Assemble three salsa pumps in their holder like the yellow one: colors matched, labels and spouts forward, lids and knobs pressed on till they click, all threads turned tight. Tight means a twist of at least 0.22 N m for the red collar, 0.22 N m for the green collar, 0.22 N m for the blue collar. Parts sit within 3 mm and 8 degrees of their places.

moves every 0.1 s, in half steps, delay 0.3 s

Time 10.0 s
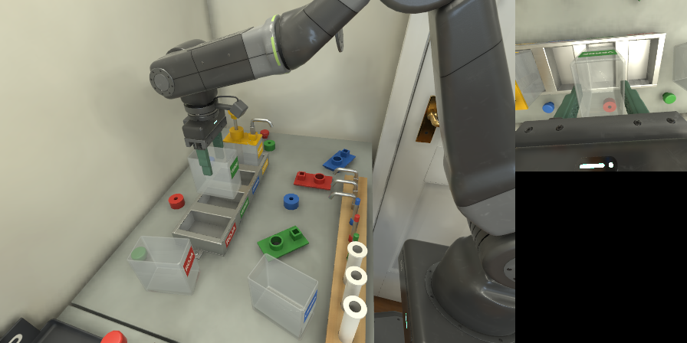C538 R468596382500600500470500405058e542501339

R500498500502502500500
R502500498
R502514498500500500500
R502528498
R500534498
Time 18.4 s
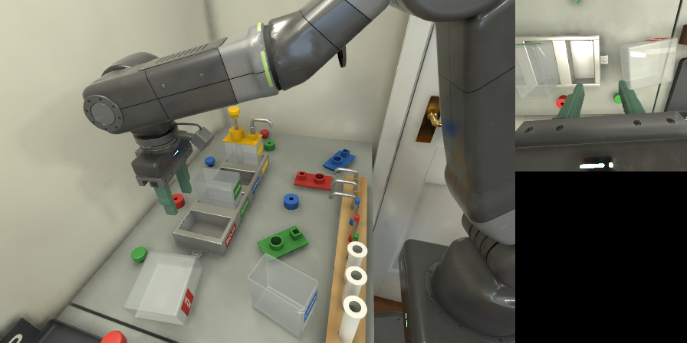C538 R457592353500600500473500404052e540500327

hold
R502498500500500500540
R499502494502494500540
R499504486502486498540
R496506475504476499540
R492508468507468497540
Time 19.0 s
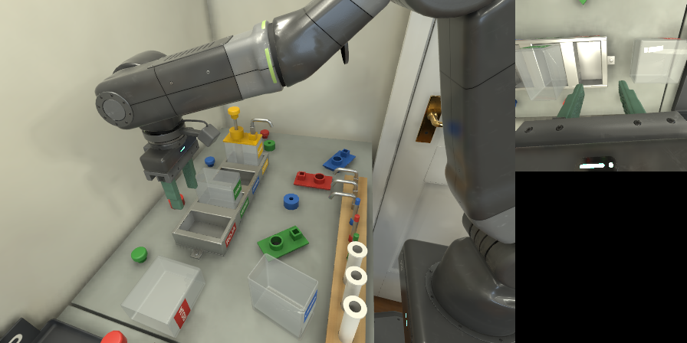C538 R457592353500600500474500404052e540500327

R492510466507464497539
R490512464505464497500
R492510466505464495500
R492510464507462495500
R492510464505462495500
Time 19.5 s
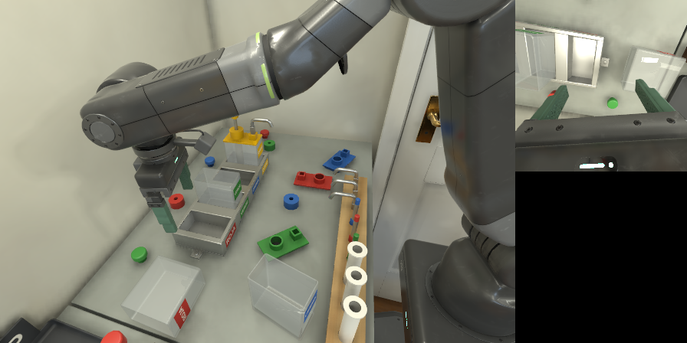C538 R455594346502600505500505400110e538502322

R492510464505464495500
R490510466505464493500
R490510466505464493500
R492510464505464493500
R494510464505464493500
